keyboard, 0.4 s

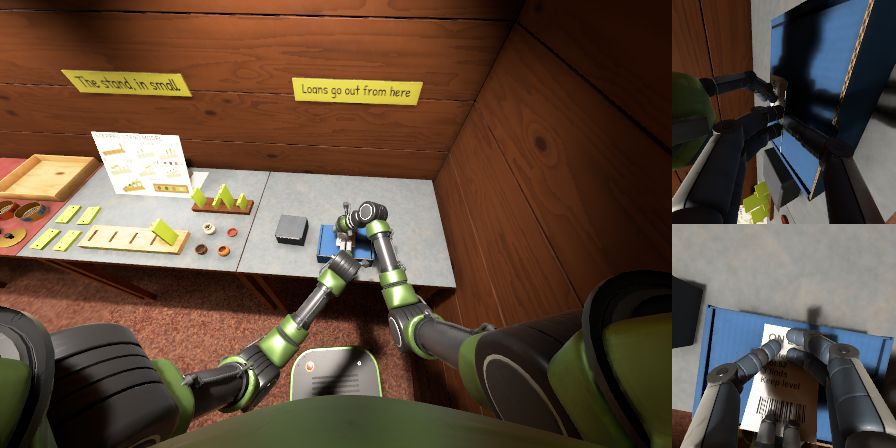R 35 790 506, -7 93 37, 98 0 18, 5, tips 0 -12 145, 12 11 147, -12 10 145. L 37 778 421, 7 49 87, -5 87 -49, 0, tips 0 5 145, 12 -7 146, -12 -7 147. Base. Head -3 56. Camera 1686, 0 83 56, 100 0 0

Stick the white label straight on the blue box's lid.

R> z2 middle 0 1 0 L> r2 s2 z4 thumb 0 9 2 index 0 -11 3 middle 0 -11 3
